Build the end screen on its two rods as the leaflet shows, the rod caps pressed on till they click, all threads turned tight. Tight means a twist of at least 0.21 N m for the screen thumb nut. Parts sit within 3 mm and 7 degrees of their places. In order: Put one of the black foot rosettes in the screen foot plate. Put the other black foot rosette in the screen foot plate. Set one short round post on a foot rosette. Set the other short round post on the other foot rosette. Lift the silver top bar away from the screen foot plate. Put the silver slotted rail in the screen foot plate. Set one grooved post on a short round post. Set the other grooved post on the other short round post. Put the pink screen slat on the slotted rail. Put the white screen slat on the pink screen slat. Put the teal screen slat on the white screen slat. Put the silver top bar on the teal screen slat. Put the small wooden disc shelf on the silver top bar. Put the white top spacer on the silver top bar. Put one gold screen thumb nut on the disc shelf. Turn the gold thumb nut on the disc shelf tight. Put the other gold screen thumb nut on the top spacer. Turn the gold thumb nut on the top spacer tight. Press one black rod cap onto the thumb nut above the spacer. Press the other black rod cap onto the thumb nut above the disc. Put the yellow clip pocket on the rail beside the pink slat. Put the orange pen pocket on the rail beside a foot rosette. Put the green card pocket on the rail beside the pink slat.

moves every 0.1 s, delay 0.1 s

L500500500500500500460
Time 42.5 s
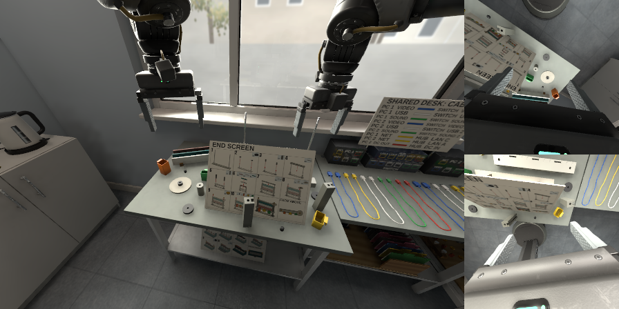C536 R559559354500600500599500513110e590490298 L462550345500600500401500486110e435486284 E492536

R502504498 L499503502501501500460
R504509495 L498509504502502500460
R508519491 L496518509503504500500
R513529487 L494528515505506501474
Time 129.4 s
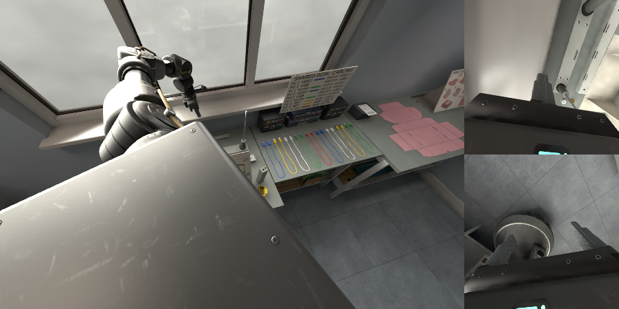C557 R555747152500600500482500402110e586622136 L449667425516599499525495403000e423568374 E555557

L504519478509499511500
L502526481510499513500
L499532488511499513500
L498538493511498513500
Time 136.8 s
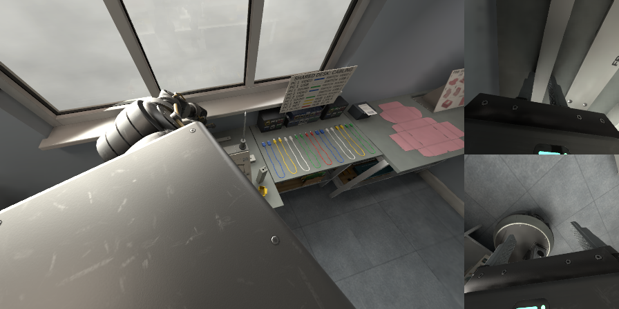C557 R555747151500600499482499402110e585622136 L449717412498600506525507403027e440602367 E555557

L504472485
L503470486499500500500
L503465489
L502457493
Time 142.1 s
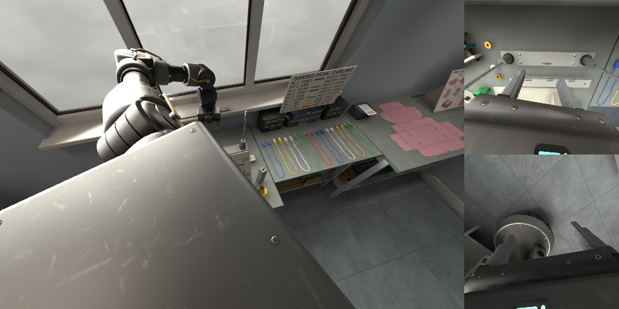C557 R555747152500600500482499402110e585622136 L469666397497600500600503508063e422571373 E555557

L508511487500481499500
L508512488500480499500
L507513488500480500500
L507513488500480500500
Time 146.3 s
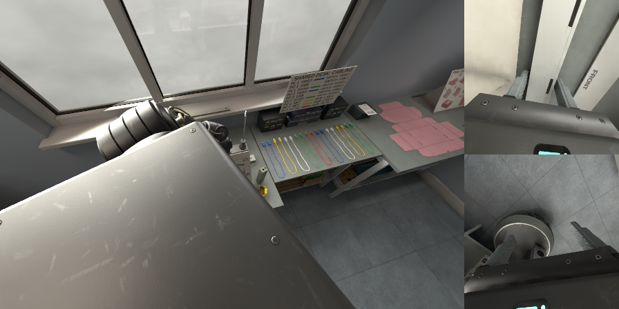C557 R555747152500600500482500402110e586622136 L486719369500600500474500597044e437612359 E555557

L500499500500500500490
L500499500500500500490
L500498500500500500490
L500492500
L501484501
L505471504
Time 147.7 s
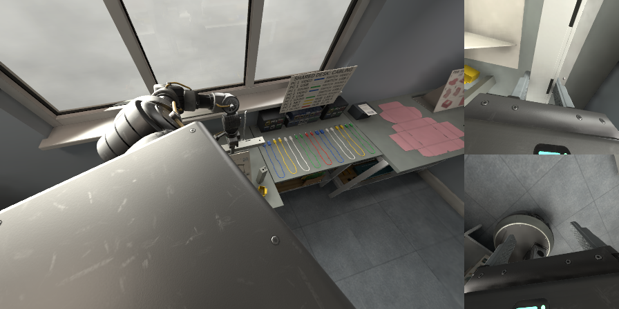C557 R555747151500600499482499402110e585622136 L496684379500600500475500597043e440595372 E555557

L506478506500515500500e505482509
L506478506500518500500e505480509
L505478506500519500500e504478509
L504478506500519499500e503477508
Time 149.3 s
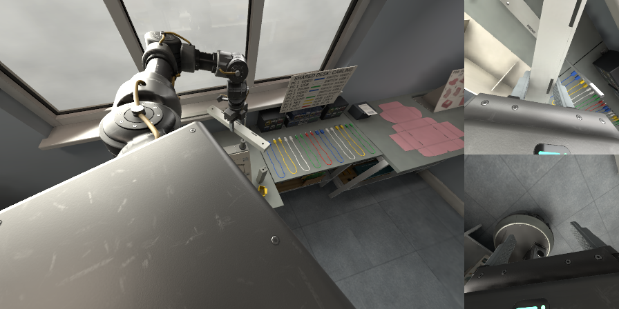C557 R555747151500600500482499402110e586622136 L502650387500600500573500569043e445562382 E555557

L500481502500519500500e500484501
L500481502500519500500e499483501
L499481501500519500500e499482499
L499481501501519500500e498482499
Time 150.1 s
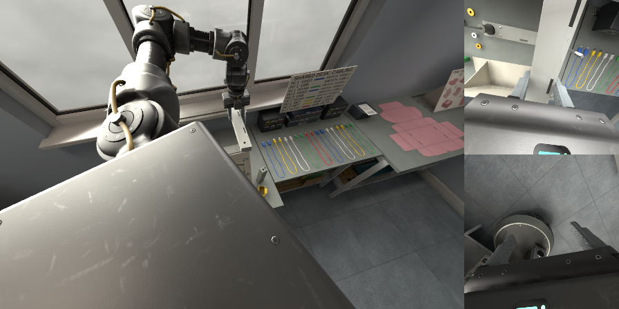C557 R555747152500600500482499402110e585622136 L501635389501600500599499517043e444549382 E555557

L497482500500519500500
L496481500500519500500e494489497
L496480500500519500500e494488497
L495481499500519500500e493493498
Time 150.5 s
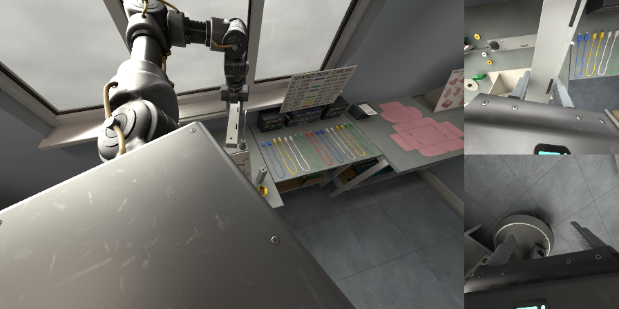C557 R555747151500600500482499402110e586622136 L500628389501600500599499488043e442543380 E555557

L493482499500519500500e493497498
L490484499500519500500e491496497
L488486498500519500500e487492495
L485489496500519500500e485492494
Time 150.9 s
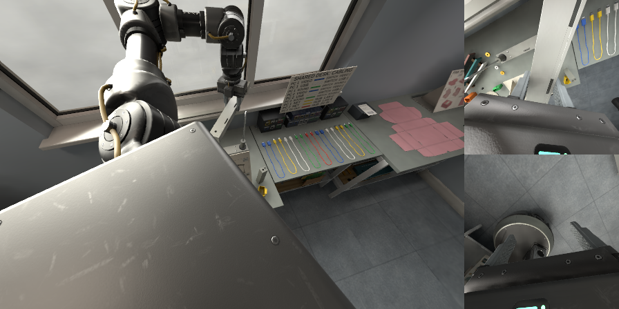C557 R555747151500600499482499402110e585622136 L497621389501600499592499460043e439542380 E555557

L484493495500519500500e484495494
L482498495500519500500e483499494
L482504496500519500500e482502494
L482508496500519500500e485508495
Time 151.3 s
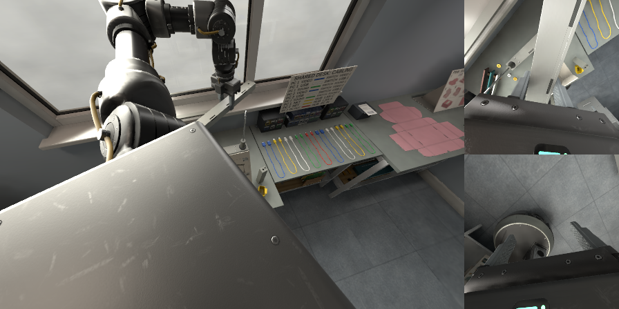C557 R555747152500600500482500402110e585622136 L490618387501600499576498435043e432539377 E555557

L483510495500519500500e484509495
L484511494500519500500
L485513495500519500500
L486515495500518500500
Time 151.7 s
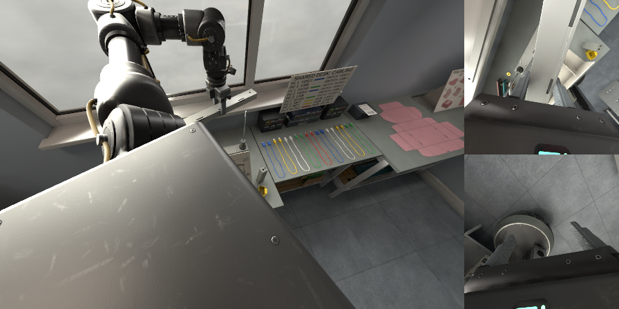C557 R555747151500600499482499402110e586622136 L483623385501600499554498416043e425544375 E555557

L488516496500517500500
L491513497500514500500
L494511498500510501500
L498509498500506501500
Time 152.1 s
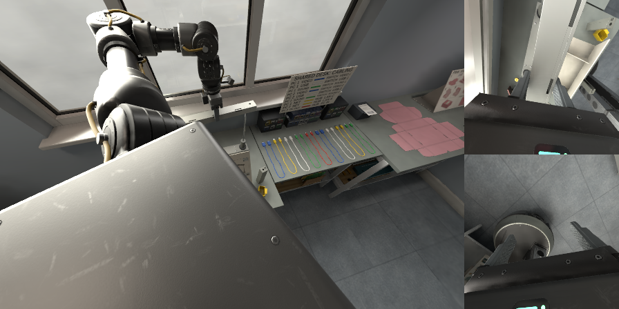C557 R555747151500600499482499402110e586622136 L478631384501600498529498404043e420550373 E555557

L500508499
L501507500
L499507499
hold
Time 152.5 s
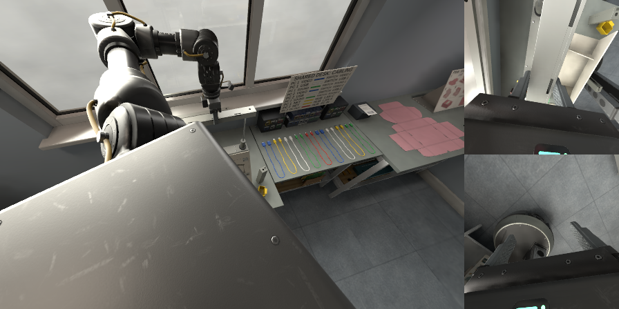C557 R555747152500600500482499402110e585622136 L477634384500600498526498403043e421550374 E555557

L500500499
hold
hold
L500498500
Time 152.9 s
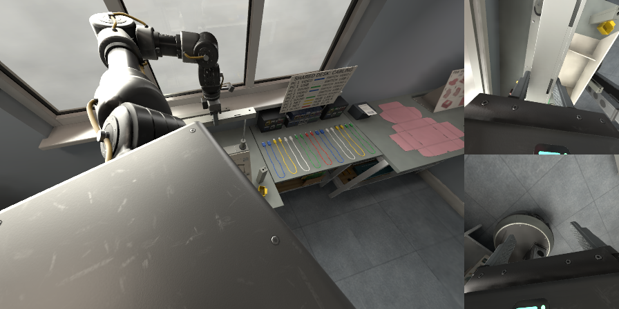C557 R555747151500600499482499402110e586622136 L477636384500600498526498403043e421550374 E555557

L500498500500501499500
L499499501
L498500504500500500500e499504501
L498500507e501503501
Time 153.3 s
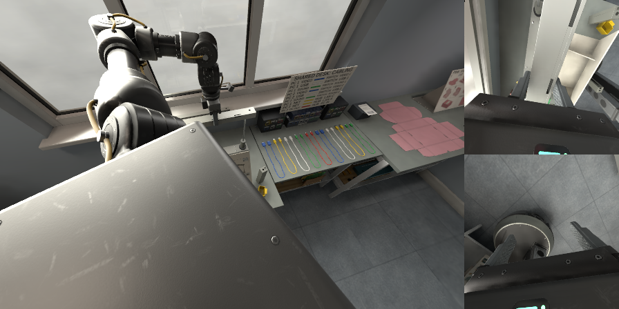C557 R555747151500600500482499402110e585622136 L477636384501600498525498403043e420551373 E555557

L498500508e501502500
L499500509e500501501
L498500508e500502500
L497500508
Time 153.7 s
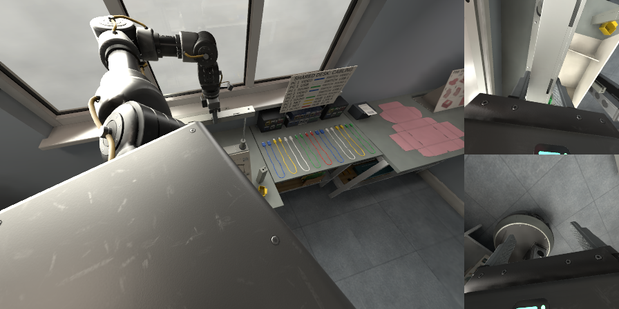C557 R555747151500600500482499402110e585622136 L476636387500600498525498403043e420552373 E555557

L497500509
L498501509
L498501508
L498500507
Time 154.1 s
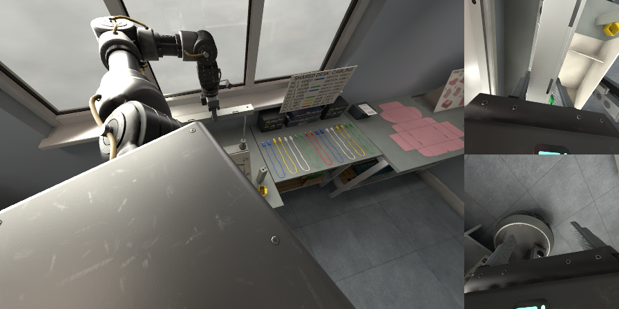C557 R555747152500600500482499402110e586622136 L475637391501600498525498403043e421552374 E555557

L498500507
L499501506
L499503503
L500504500
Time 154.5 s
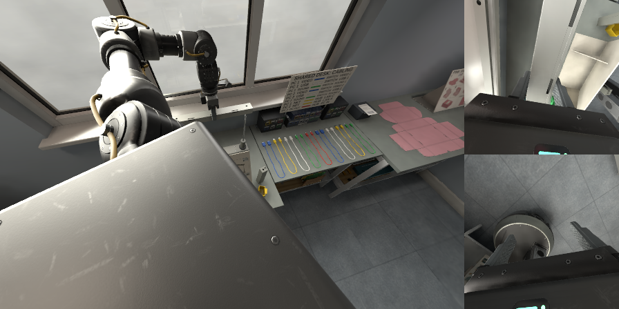C557 R555747151500600500482499402110e586622136 L474638394500600498525498403043e421552374 E555557

L500504499
L500503499
hold
hold
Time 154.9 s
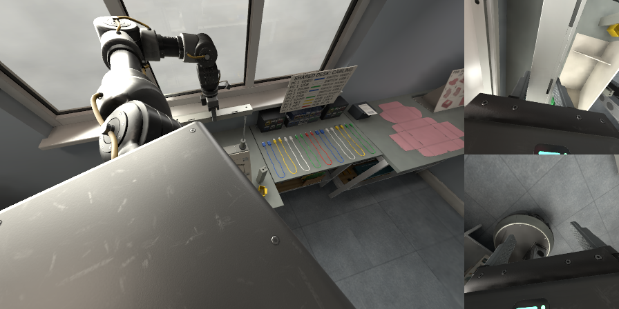C557 R555747151500600500482499402110e586622136 L474640394500600498525498403043e422552374 E555557

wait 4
L500498499
hold
hold
L500503500
L500507500
L500510500
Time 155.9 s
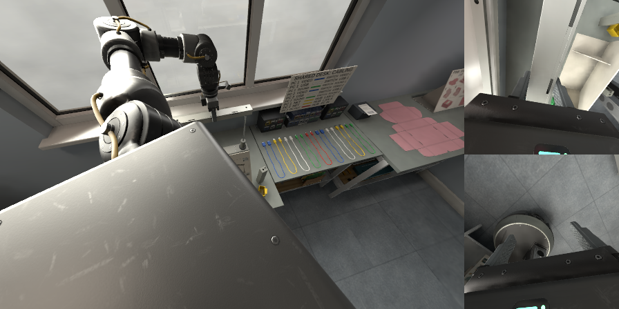C557 R555747152500600500482499402110e586622136 L474641394501600498525498403043e422552374 E555557

L500510500
L500509500
L500507499
L500505500e501503502
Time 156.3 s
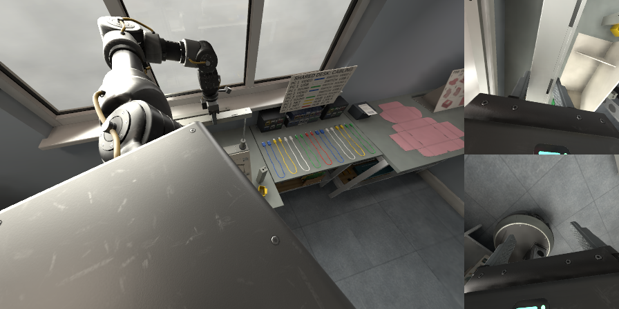C557 R555747151500600500482499402110e586622136 L474646394500600498525498403044e423553375 E555557

L500504500e500504501
L500502499e500503501
Le500502500
hold
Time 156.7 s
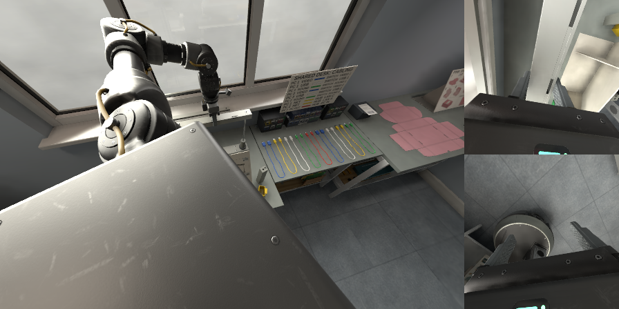C557 R555747151500600500482499402110e586622136 L474648394500600498525498403043e423554375 E555557

L500498500
L500499500
L500505499
L500511499501500500500
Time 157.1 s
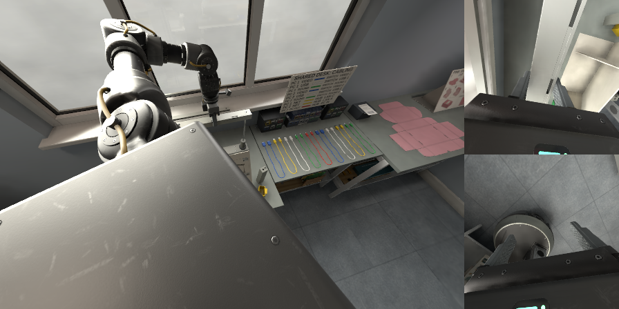C557 R555747152500600500482499402110e586622136 L474648395500600498525498403043e423554375 E555557

L500517499e504506502
Re501501498 L500521500501500500500e506508503
Re499500499 L500526500e508510504
L500530499e512511504
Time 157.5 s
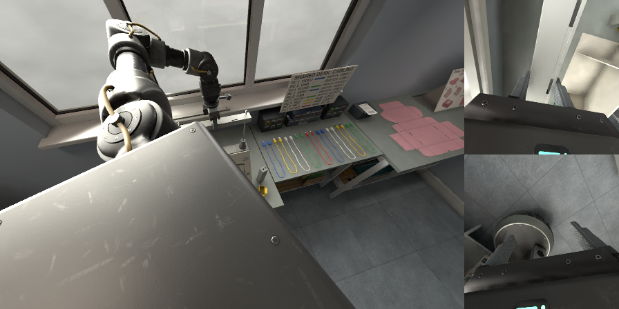C557 R555746151500600499482499402110e586621135 L474655394500600499525499403043e425555376 E555557

L500533499e515510506
L500533499501500500500
L501532500
L500531500e515516504
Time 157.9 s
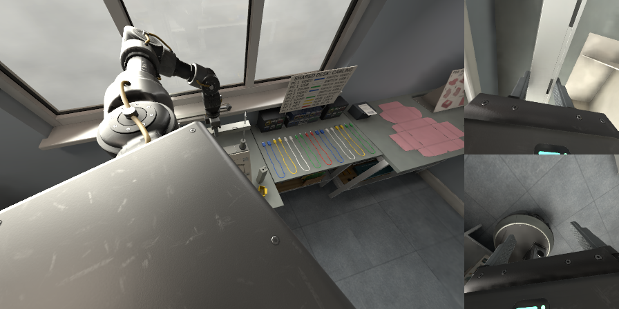C557 R555747151500600499482499402110e585622136 L474670394500600500525500403044e431560378 E555557

L500532499e514518503
L500533499
L500533499
L500530500
